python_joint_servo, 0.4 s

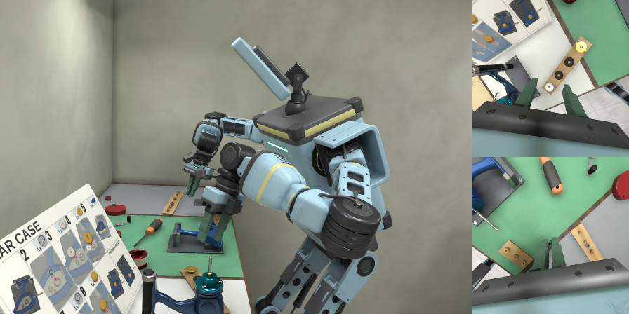R joints 119 62 -102 139 -111 79 29, 397 -244 116, 27 0 -96, 74 -64 20, 7. L joints 89 61 -56 130 -109 99 4, 444 279 167, 29 2 -96, -81 -53 -25, 50. Torso joints 420. Base. Camera 660 1098 540, -30 -93 -19, -95 30 7
right.servo_j([2.083, 1.087, -1.786, 2.418, -1.930, 1.385, 0.503])
right.gripper.move(0.007)
left.servo_j([1.553, 1.064, -0.985, 2.270, -1.901, 1.730, 0.067])
left.gripper.move(0.050)
torso.move(0.420)
base.move(0.000, 0.000, 0.000)

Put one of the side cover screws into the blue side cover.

right.servo_j([2.054, 0.682, -1.743, 2.273, -1.782, 1.403, 0.495])
right.gripper.move(0.000)
